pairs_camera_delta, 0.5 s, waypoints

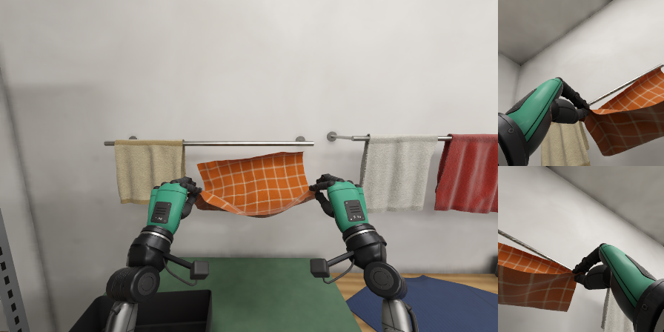R 168 57 491, -17 -13 98, -2 -99 -13, 0, tips 14 40 125, 25 48 125, 7 52 126, -11 43 56, -22 42 51. L -133 61 490, 17 -12 98, -1 99 12, 0, tips 15 -39 125, 24 -47 124, 8 -49 127, -10 -43 56, -22 -42 51. Base. Head 0 9. Camera 1471, 0 -98 -18

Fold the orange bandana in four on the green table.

R: position x=+10 y=-7 z=-49 rotation rx=-15.1 ry=-2.1 rz=-3.6 thumb thumb_x=+2 thumb_y=+13 thumb_z=-4 index index_x=-3 index_y=-6 index_z=-2 middle middle_x=+0 middle_y=-5 middle_z=-3 ring ring_x=+0 ring_y=+0 ring_z=+0 little little_x=+0 little_y=+0 little_z=+0 | L: position x=+7 y=-9 z=-46 rotation rx=-14.9 ry=+2.0 rz=+3.7 thumb thumb_x=+1 thumb_y=-15 thumb_z=-5 index index_x=-2 index_y=+5 index_z=-2 middle middle_x=-2 middle_y=+8 middle_z=-5 ring ring_x=+0 ring_y=+0 ring_z=+0 little little_x=+0 little_y=+0 little_z=+0 | base forward=+0 left=+0 turn_left=+0.0
